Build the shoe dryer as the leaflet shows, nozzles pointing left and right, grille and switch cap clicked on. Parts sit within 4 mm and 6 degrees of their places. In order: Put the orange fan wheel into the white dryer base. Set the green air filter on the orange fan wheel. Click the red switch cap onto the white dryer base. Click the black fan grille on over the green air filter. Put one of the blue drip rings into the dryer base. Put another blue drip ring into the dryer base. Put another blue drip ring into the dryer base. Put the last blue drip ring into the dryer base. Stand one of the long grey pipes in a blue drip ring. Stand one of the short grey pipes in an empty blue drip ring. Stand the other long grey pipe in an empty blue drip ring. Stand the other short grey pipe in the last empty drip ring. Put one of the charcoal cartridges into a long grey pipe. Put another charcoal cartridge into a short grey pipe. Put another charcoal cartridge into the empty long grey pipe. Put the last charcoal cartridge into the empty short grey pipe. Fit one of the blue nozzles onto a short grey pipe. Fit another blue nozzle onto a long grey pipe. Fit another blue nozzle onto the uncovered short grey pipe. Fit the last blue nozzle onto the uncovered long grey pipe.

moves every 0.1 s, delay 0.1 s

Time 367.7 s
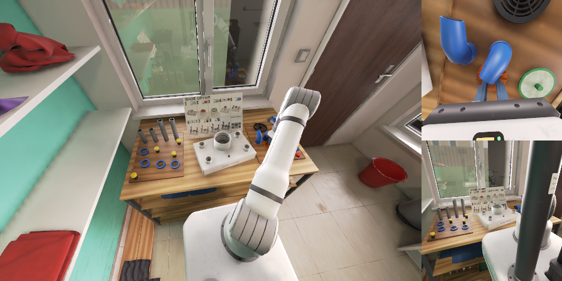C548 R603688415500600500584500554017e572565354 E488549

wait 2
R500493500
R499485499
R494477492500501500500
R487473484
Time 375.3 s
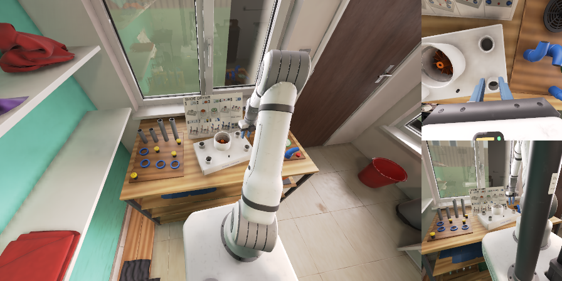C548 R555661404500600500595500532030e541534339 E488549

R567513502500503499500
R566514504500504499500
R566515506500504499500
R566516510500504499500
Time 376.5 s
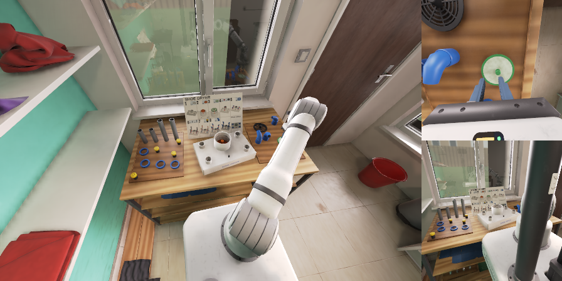C548 R628681422499600500598501519030e583576354 E488549

R507503505500500499500
R503501503
hold
hold
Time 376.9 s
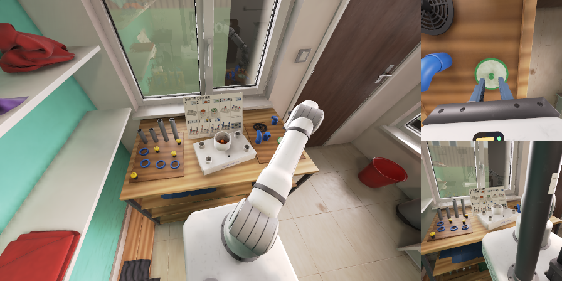C548 R631683424500600500598500519030e585582355 E488549

R499500500
hold
hold
R499506499
R498513499
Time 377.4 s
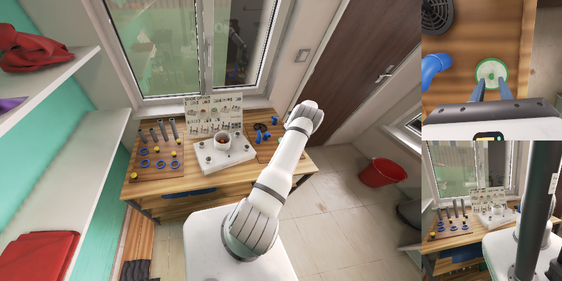C548 R631683424500600500598500519030e585582355 E488549

R499518499
R500517500
R500512500
R500508500
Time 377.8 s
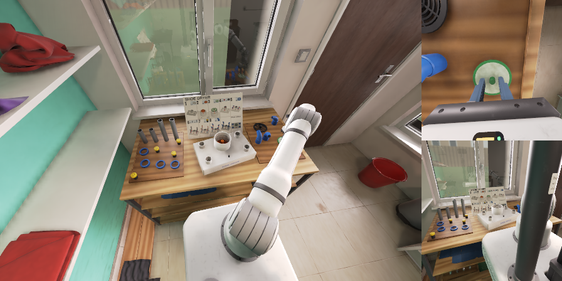C548 R631690424500600500598500519030e585585356 E488549

hold
hold
R500499500500500500470
hold
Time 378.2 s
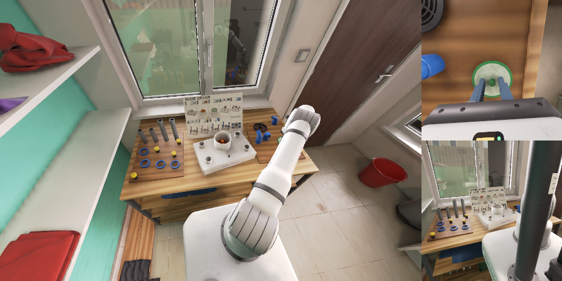C548 R631691424500600500598500519030e585587356 E488549

hold
hold
hold
hold
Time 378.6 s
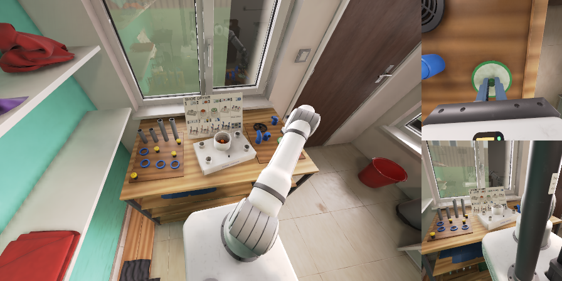C548 R631691424500600500598500519012e585587356 E488549

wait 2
R500492499
R499483499
R496472499
R492465499
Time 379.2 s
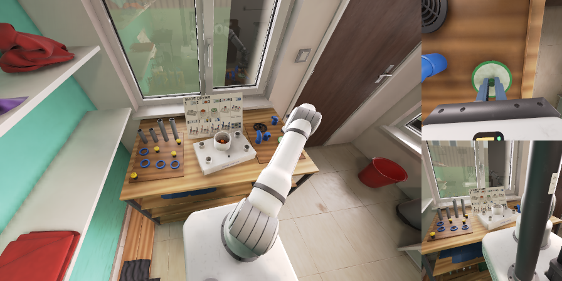C548 R631688424500600500598500519012e585584356 E488549

R486462498
R479464496500501500500
R470467495
R462470494
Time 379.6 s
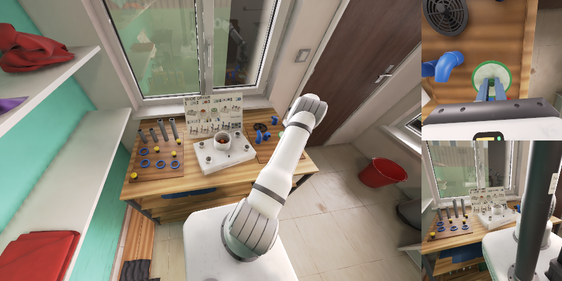C548 R626675423500600500598500519012e580571353 E488549

R453474492500501500500
R448478491
R443482491499501501500
R440485491499501501500
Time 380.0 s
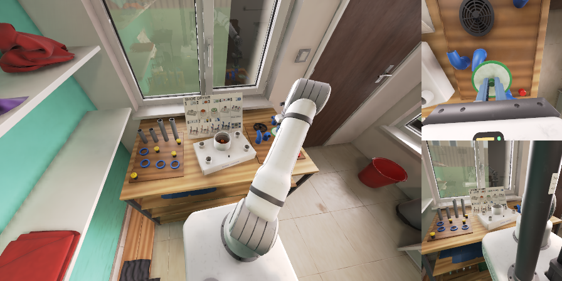C548 R609663420501600501598499518012e569554348 E488549

R438489490500502501500
R437491489
R437492490
R437493491499501500500
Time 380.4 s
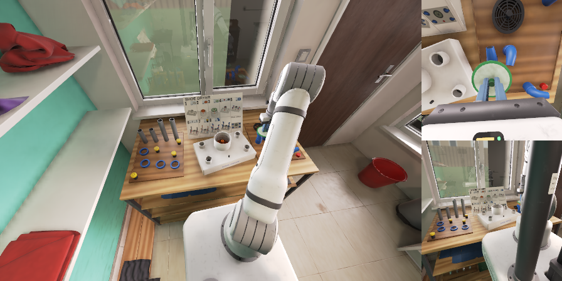C548 R580657415500600501599499515012e555542344 E488549

R437493490499502500500
R437493490500502501500
R437494490
R438495490500501501500
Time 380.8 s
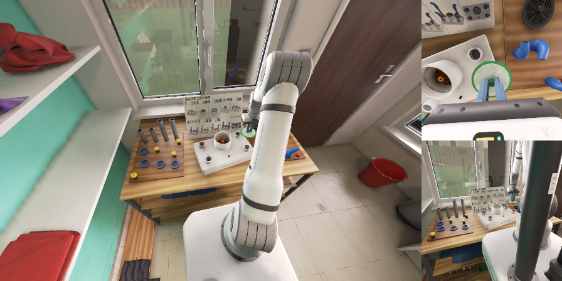C548 R557654410501600500599499513012e542534339 E488549

R439496491
R441497491
R450500492500501501500
R463503494
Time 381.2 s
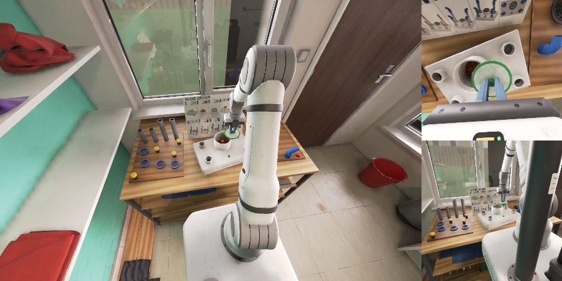C548 R528652405501600500599499512012e529531335 E488549

R479507497
R490509499
R497509500
R500506500
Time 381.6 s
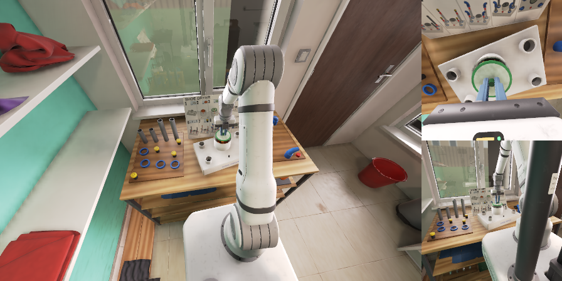C548 R517655403500600500599500511012e524531335 E488549

R501504500
hold
hold
R500500500
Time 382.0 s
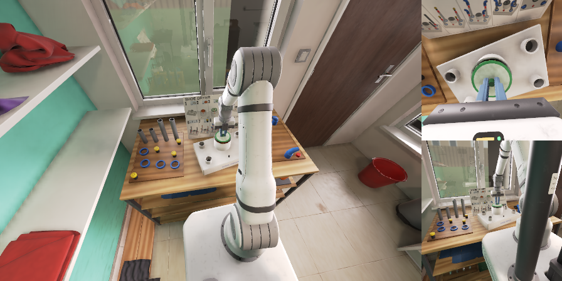C548 R517657403500600500599500511012e524532336 E488549

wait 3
R500502499
R500504499
R500505500
R500505500
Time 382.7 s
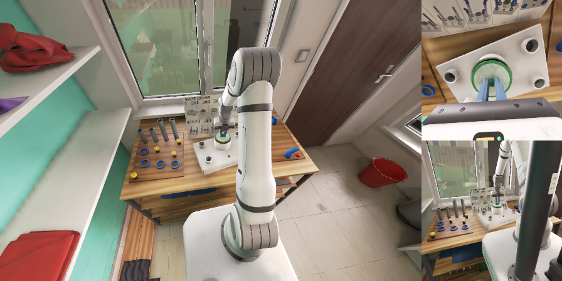C548 R517658403500600500599500511012e524533337 E488549

R500505500
R500505500
R500505500
R500505500
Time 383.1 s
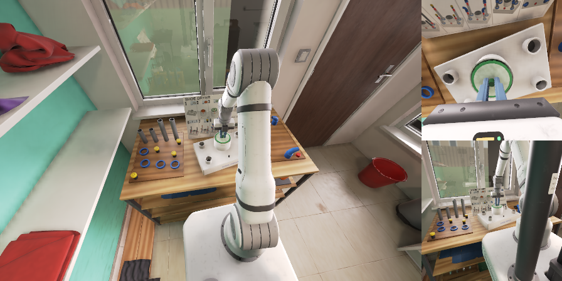C548 R516660403500600500599500511012e524534338 E488549

R501505499
R501505499
R500505500
R500505500
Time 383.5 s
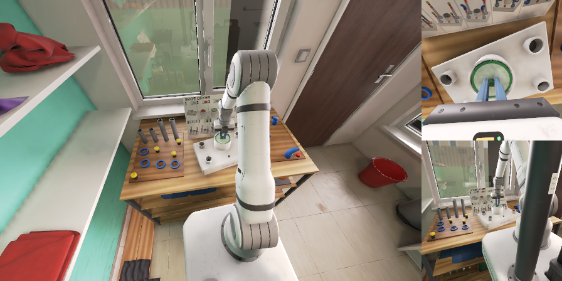C548 R517662403500600500599500511012e524535339 E488549

R500505500
R500505500
R500504500
R500503500
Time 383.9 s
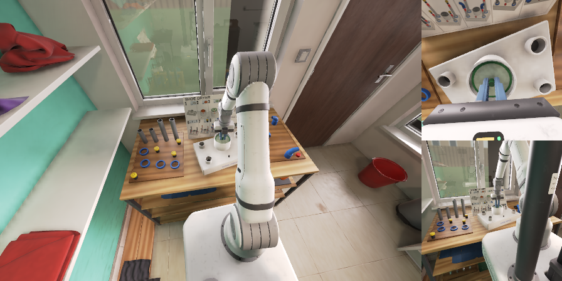C548 R517665403500600500599500511012e524536341 E488549

R500502500
R500501500
hold
hold
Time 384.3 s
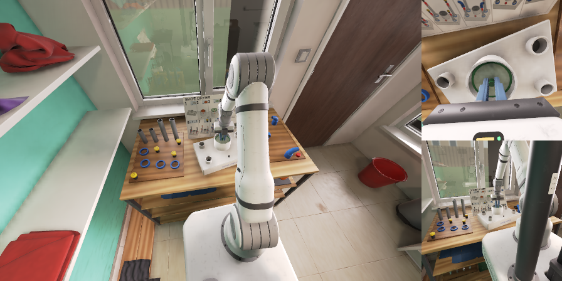C548 R517666403500600500599500511012e524536341 E488549

R500500500500500500514
hold
hold
hold
hold
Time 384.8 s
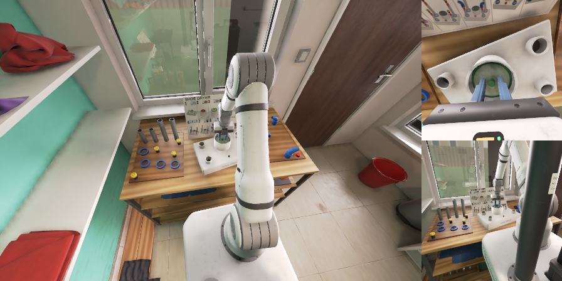C548 R517666403500600500599500511026e524536341 E488549

hold
R500496500
R500488499
R504482499
R512481498
